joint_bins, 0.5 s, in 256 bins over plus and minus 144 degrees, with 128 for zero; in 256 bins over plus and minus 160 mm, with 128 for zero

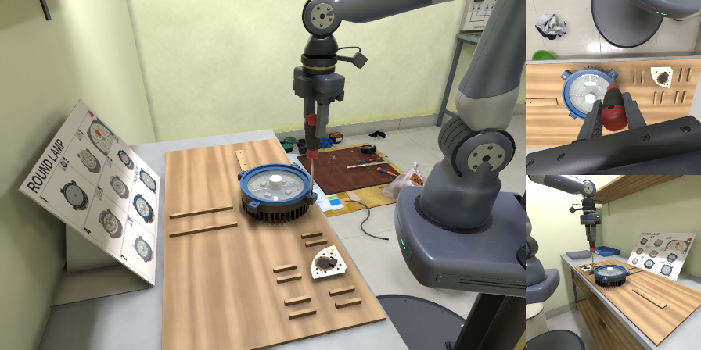R joints -2 6 98 0 75 -35, 388 12 244, 0 1 -100, -60 80 0, 31. Torso joints 501. Camera 384 696 545, 15 -84 -52, -99 -16 -2

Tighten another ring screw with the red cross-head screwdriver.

128 128 128 128 128 182 50 128
